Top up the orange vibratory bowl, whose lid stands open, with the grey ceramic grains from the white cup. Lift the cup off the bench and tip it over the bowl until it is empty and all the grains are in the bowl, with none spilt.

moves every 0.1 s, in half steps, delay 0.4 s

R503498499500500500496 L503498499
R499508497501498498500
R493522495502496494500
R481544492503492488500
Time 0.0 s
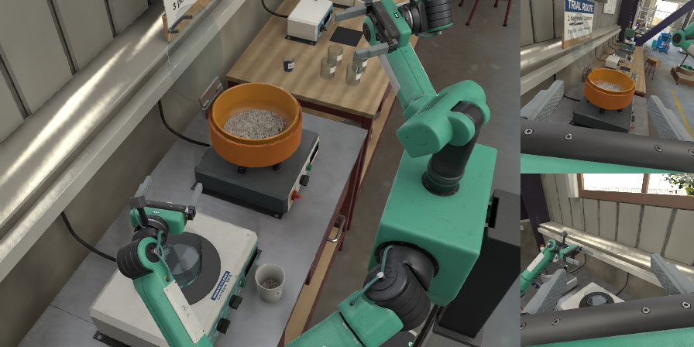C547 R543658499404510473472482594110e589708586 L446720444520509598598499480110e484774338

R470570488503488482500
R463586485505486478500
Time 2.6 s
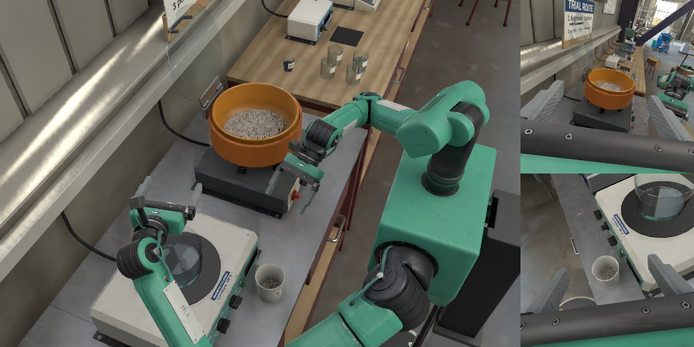C547 R511780474450561438424503565103e587781578 L446720443520509598598499480110e484774338

R501596466501500503500
R498590467e517542468
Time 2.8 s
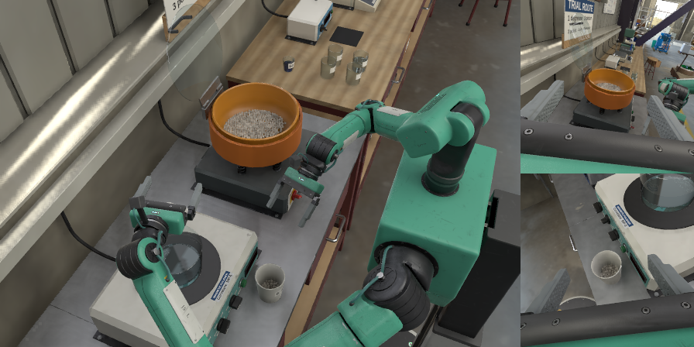C547 R512791470450561438424503565103e590787575 L446720443520509598598499480110e484774338

R495578470501500503500e510534470
R494558478e507526477
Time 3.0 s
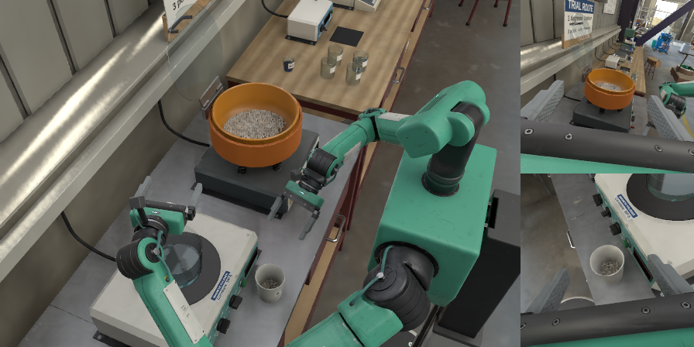C547 R513802467450561439424502564103e594793572 L446720443520509598598499480110e484774338

R497538486499502502500e504518484
R500518496e501508492
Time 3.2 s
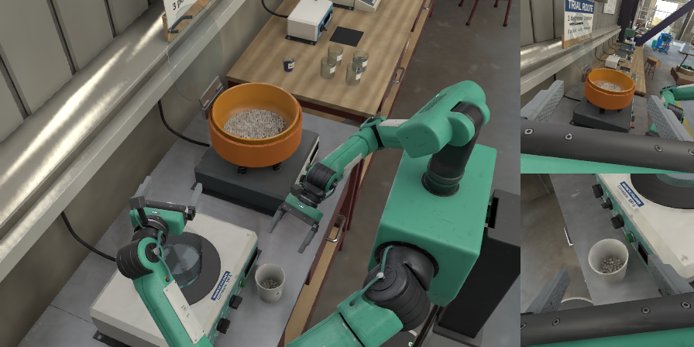C547 R512813463449561439423501564103e596799568 L446720443520509598598499480110e484774338

hold
R502498501
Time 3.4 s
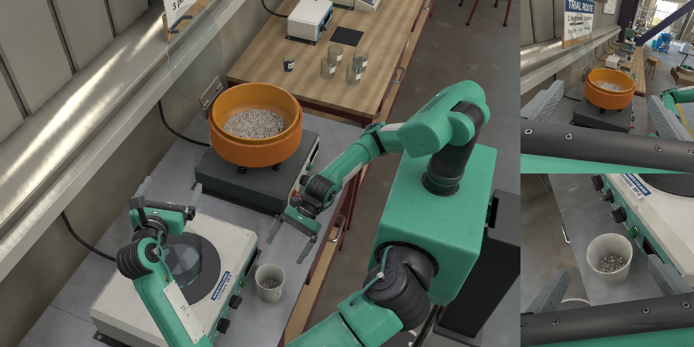C547 R511821460449561439423500564103e598803564 L446720443520509598598499480110e484774338

hold
hold
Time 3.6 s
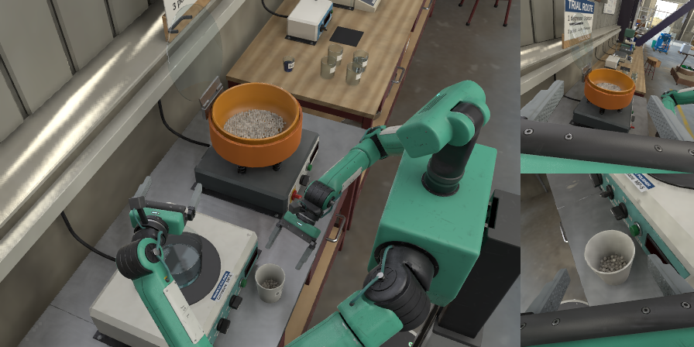C547 R511824459448560439424500565103e598805562 L446720443520509598598499480110e484774338

hold
hold
R504496502
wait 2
R501502498
R495514491
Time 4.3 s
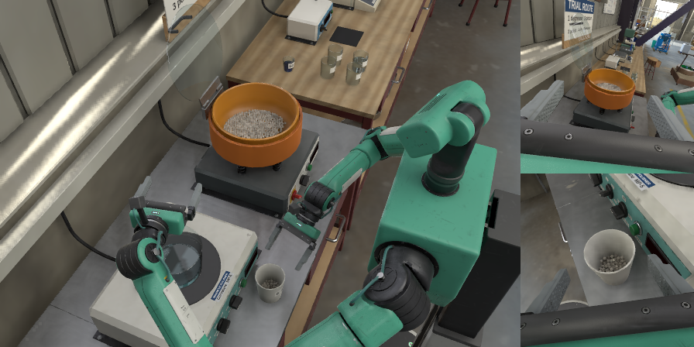C547 R511825459448560439424500565103e599806562 L446720443520509598598499480110e484774338

R489528485
R479546476
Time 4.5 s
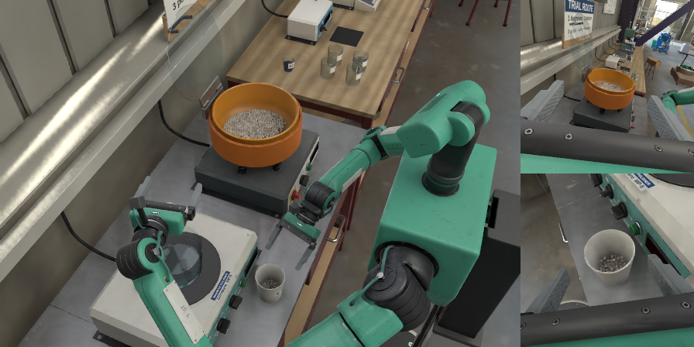C547 R511824459448560439424500565103e599806562 L446720443520509598598499480110e484774338

R473558472
R474562468
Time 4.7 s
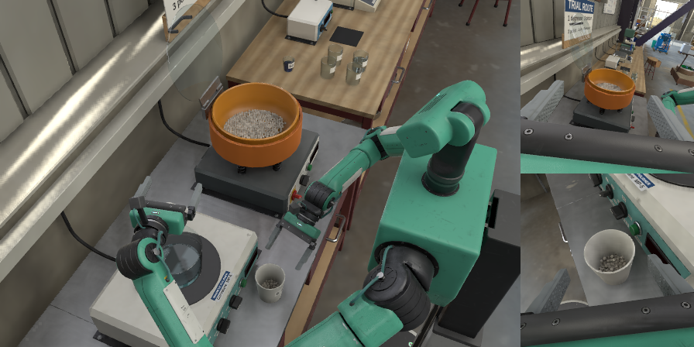C547 R511825459448560439424500565103e599806562 L446720443520509598598499480110e484774338

R476558469500500500497
R478550474
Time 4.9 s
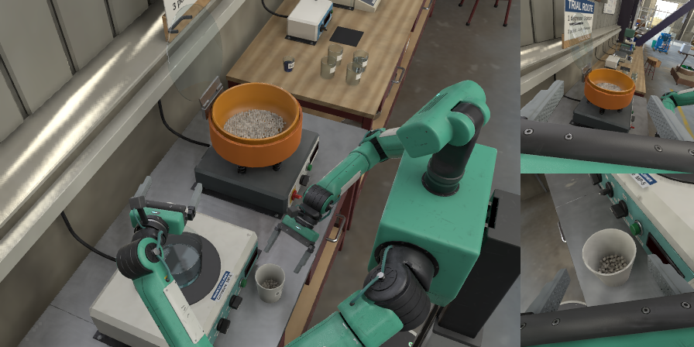C547 R509828457448560439424500565103e598807560 L446720443520509598598499480110e484774338

R484540481500500500496
R491526485
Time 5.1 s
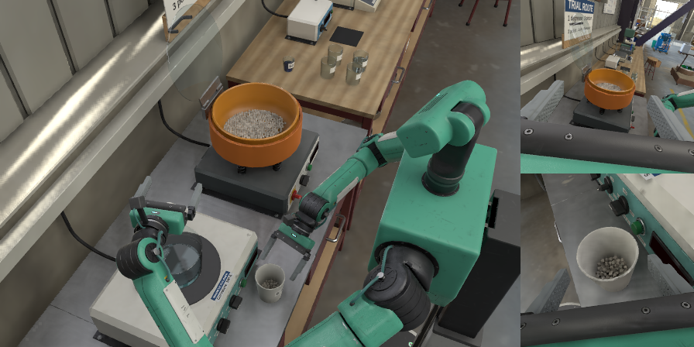C547 R506834454448560439424500565103e596810556 L446720443520509598598499480110e484774338

R495514491
R499504497
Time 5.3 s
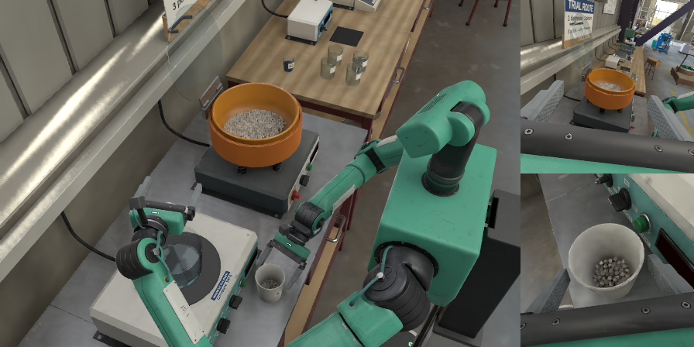C547 R504839451448560439424500565103e595813552 L446720443520509598598499480110e484774338

hold
R504498502500500500496
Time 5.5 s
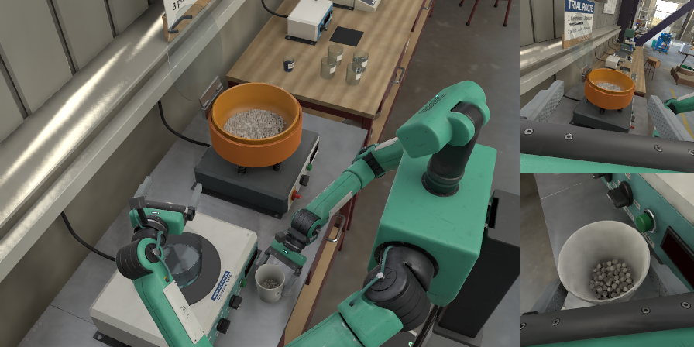C547 R501845448449560439424500565096e593815549 L446720443520509598598499480110e484774338

Re494496504
R502498501500500500496
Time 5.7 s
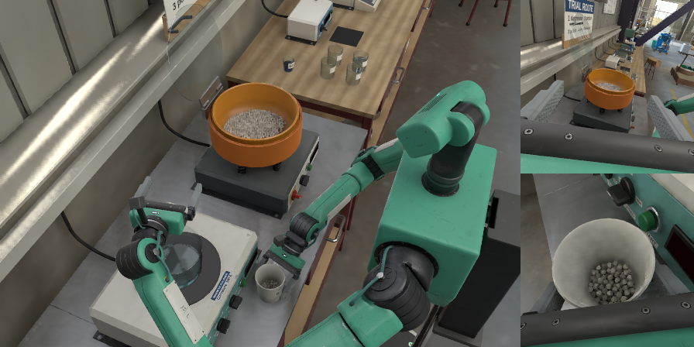C547 R500847447449560439424500565096e593816547 L446720443520509598598499480110e484774338

hold
R502498501499500502496
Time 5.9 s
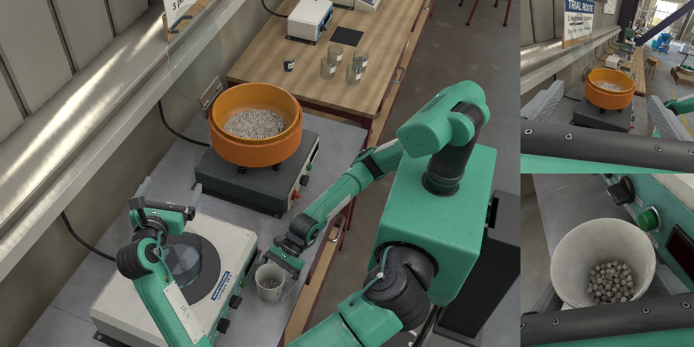C547 R500848447449560439424500565096e593816547 L446720443520509598598499480110e484774338

hold
R504498502500500500496
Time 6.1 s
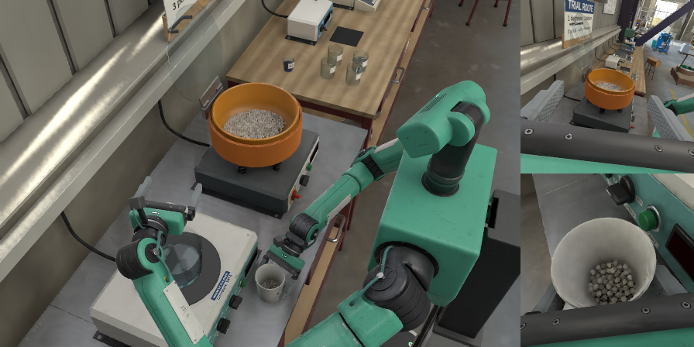C547 R500848447449560439424501565092e593816547 L446720443520509598598499480110e484774338

hold
R502498501500500500496
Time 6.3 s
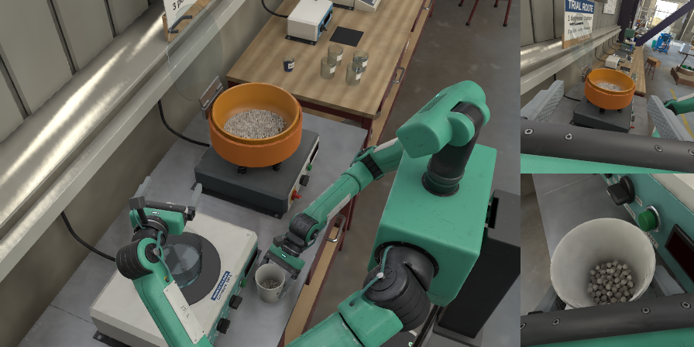C547 R500848447449560439424501565088e592816547 L446720443520509598598499480110e484774338

hold
hold
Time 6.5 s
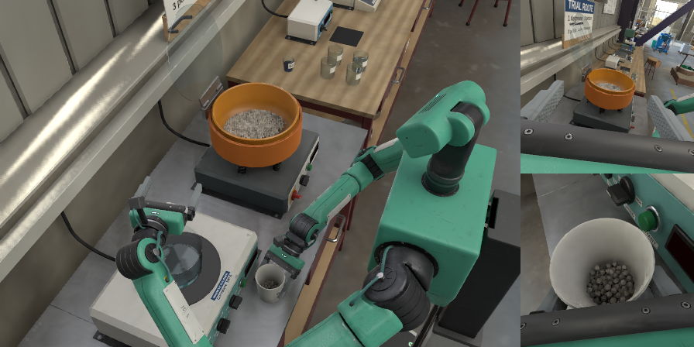C547 R500848447448560439424500565084e593816548 L446720443520509598598499480110e484774338

R504488502
R505474504
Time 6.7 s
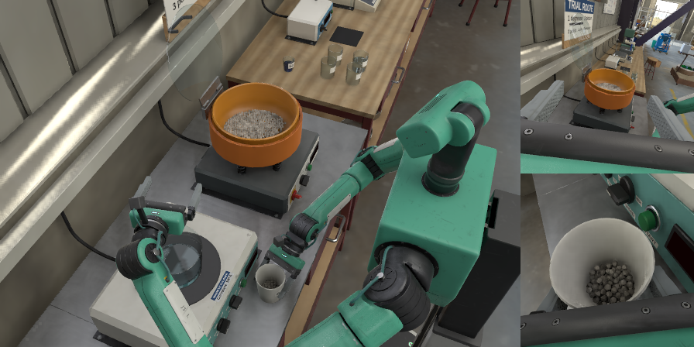C547 R500848447449560439424500565084e592816548 L446720443520509598598499480110e484774338

R507452509
R510434517
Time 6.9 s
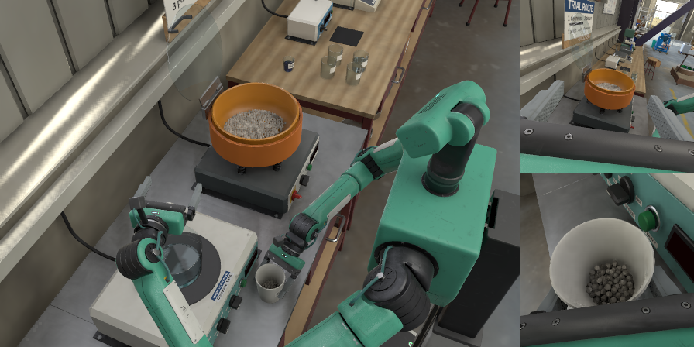C547 R500848447448560439424500565084e592816548 L446720443520509598598499480110e484774338

R515422528e492472536
R515416537e493464545
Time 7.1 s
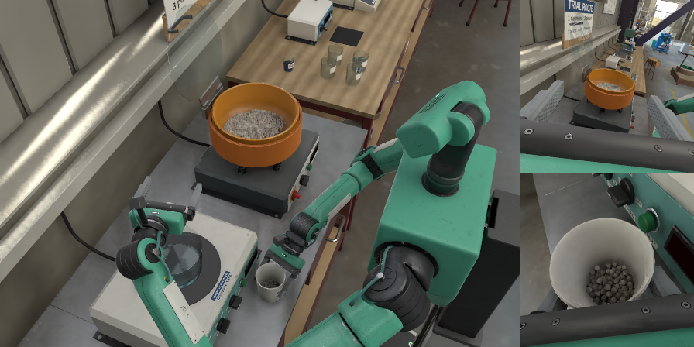C547 R500846447448560439424500565084e592816548 L446720443520509598598499480110e484774338

R514412545e494456547
R513410553e497452550
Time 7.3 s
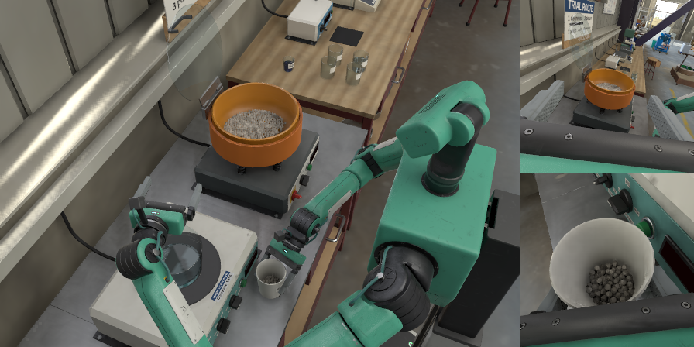C547 R501840448448560439424500565084e592815549 L446720443520509598598499480110e484774338

R511412558500504500500e501452550
R507414561500508500500e504452549
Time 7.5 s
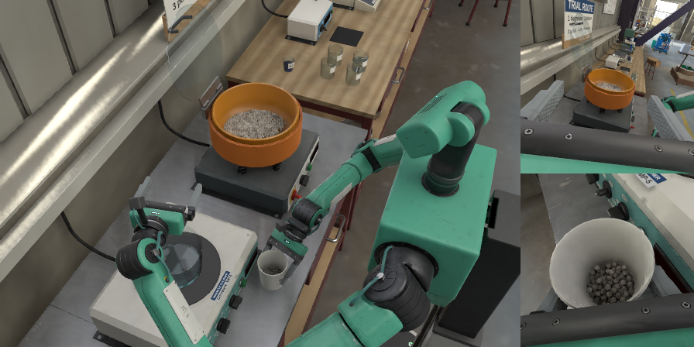C547 R502834451448560439424500565084e592812552 L446720443520509598598499480110e484774338

R503416566500512500500
R499418571500516500500
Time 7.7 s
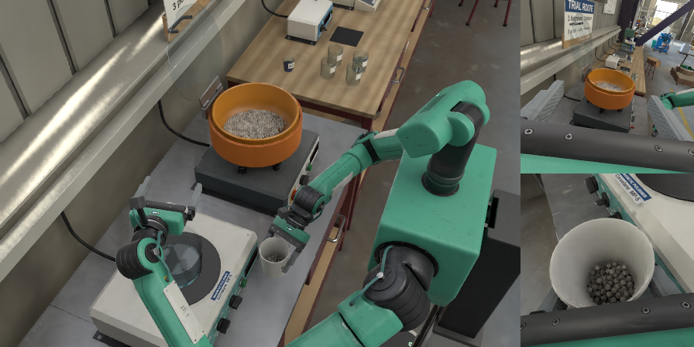C547 R503822457448560439424500565084e591807558 L446720443520509598598499480110e484774338

R496422574499520502500
R492426577499524502500
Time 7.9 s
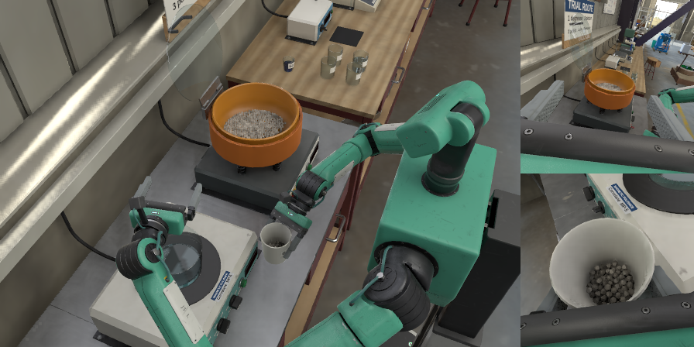C547 R504813463447561440425501566084e592802563 L446720443520509598598499480110e484774338

R490430578500526500500
R484432580500526500500
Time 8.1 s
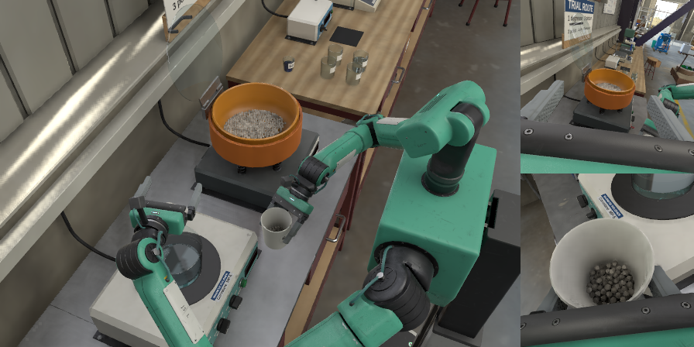C547 R504804471444561443429501570084e593797568 L446720443520509598598499480110e484774338

R482436581498528499500e510454528
R480440580494530498500
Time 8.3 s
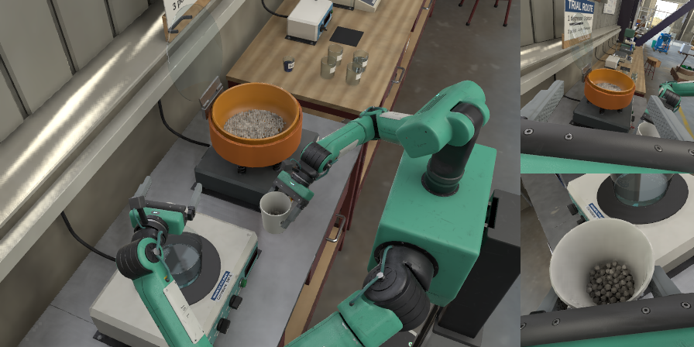C547 R503795479440560448435500576084e595793572 L446720443520509598598499480110e484774338

R480446576489530495500
R480452574488532493500
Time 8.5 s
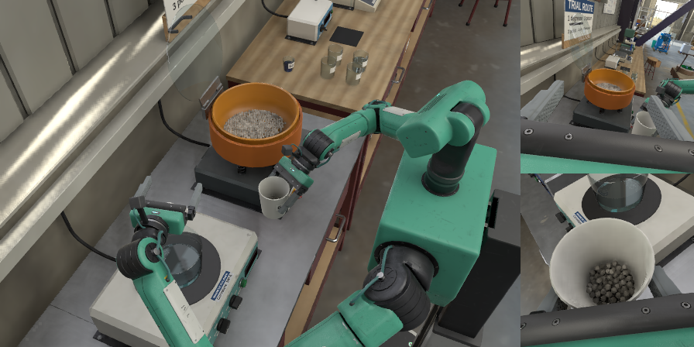C547 R502790485436560452440500580084e596788576 L446720443520509598598499480110e484774338

R480460570485532494500
R478462569485532494500
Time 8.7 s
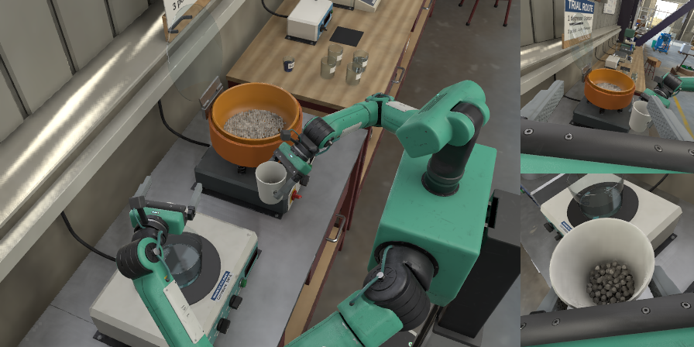C547 R499781496431560460451502587084e598783579 L446720443520509598598499480110e484774338

R476464568485532494500
R475466572484532496500
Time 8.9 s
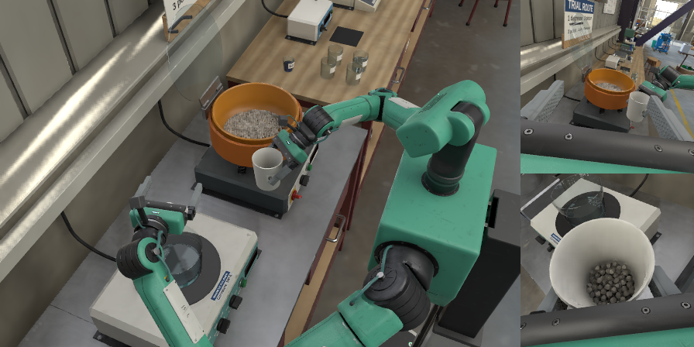C547 R497776505428560465462507592084e599780581 L446720443520509598598499480110e484774338

R474472574484532496500
R475476576484532496500
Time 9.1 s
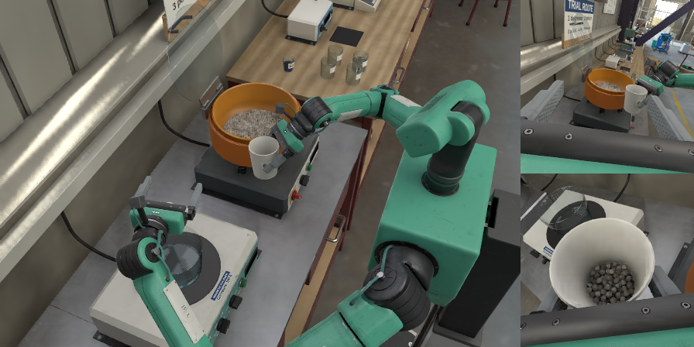C547 R495772512426560471473513595084e600778582 L446720443520509598598499480110e484774338

R471478581484530498500
R470484585484528498500
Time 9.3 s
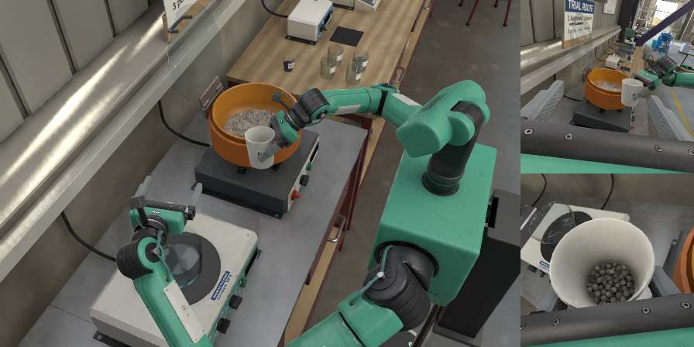C547 R493769518424560475482518597084e600776583 L446720443520509598598499480110e484774338

R471492587486522498500
R473500582489516500500
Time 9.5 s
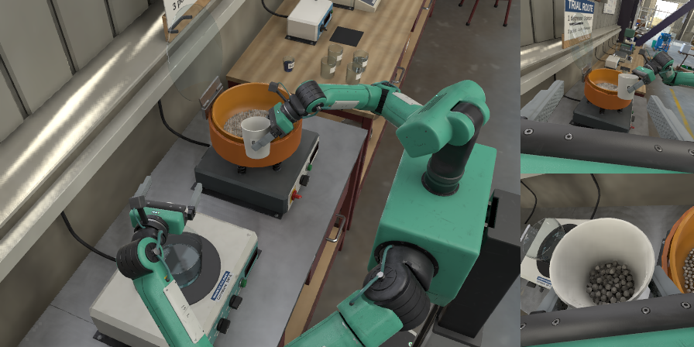C547 R489765528423561482497526597084e600775584 L446720443520509598598499480110e484774338

R482502560496510500500
R492502536
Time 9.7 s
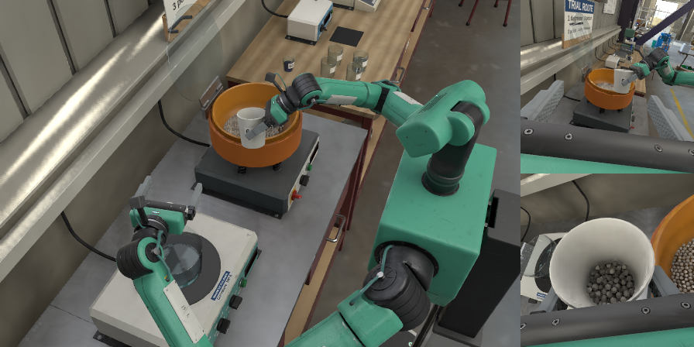C547 R485763537421560487508532595084e600774584 L446720443520509598598499480110e484774338

R498500514
R501498503
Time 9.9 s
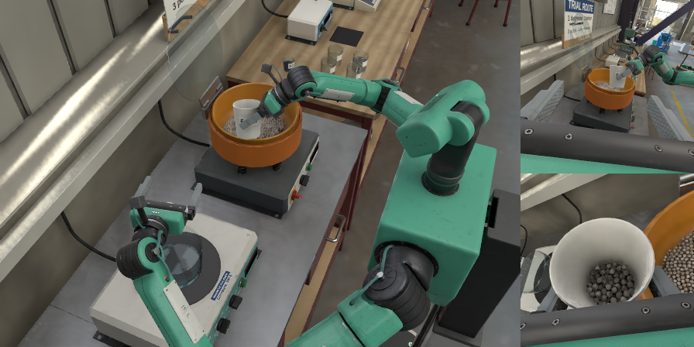C547 R482763547421560489515537592084e601774584 L446720443520509598598499480110e484774338

hold
hold
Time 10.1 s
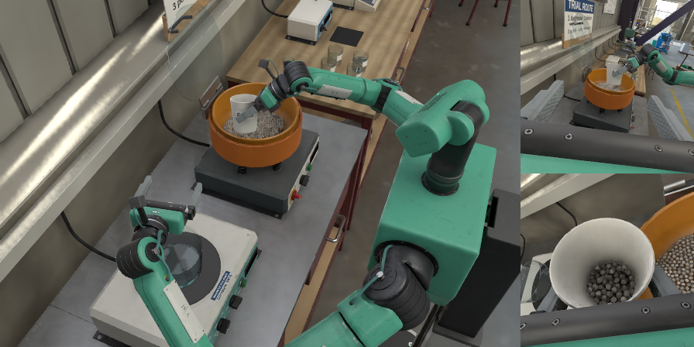C547 R480764553421560491518538591084e601774585 L446720444520510598598499480110e484774338

hold
hold
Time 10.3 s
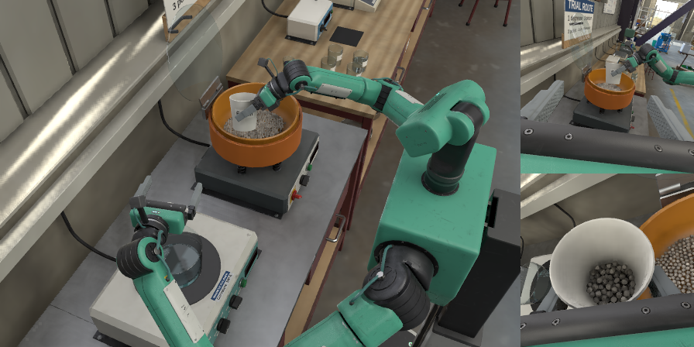C547 R480764554421560491518538591084e602773585 L446720444520509598598499480110e484774338

R503498497
hold
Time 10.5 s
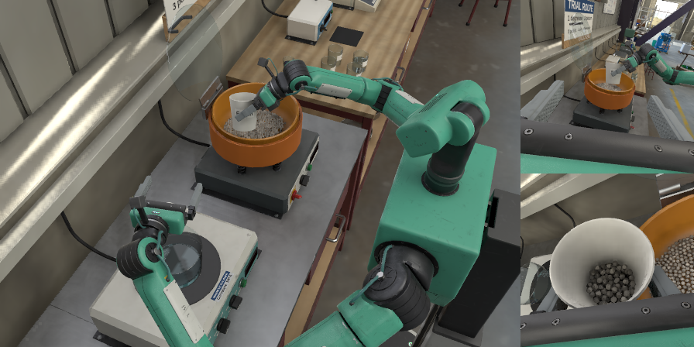C547 R480764554421560491518537591084e602773585 L446720443520509598598499480110e484774338

R503498497
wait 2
R501498503494504500500
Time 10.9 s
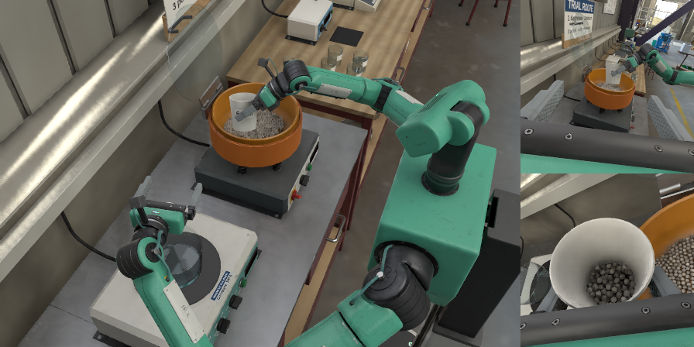C547 R480764554421560491518537591084e602773585 L446720444520509598598499480110e484774338

R501498509486510498500
R500498515478516500500
R499498519474520500500
R499498519471522501500e503508497
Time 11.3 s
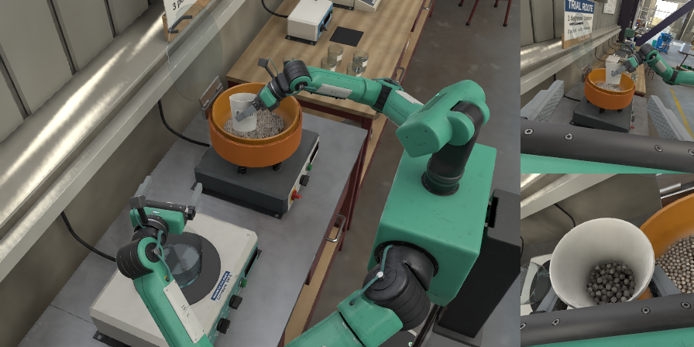C547 R480764554421560491518537591084e602773585 L446720444520509598598499480110e484774338

R498498516471520503500
R498498516471520503500
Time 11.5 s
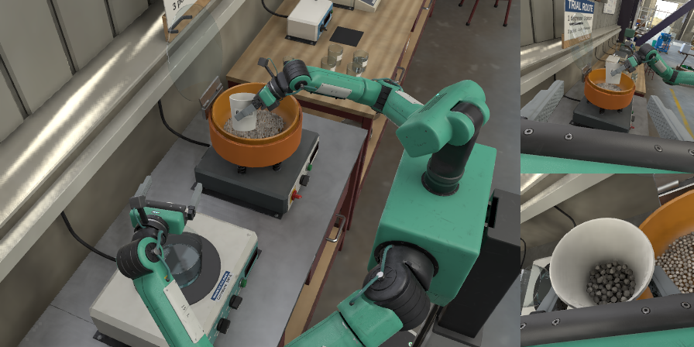C547 R480764555421560491522542588084e602774584 L446720444520509598598499480110e484774338

R498502514470520505500
R498502514469520507500
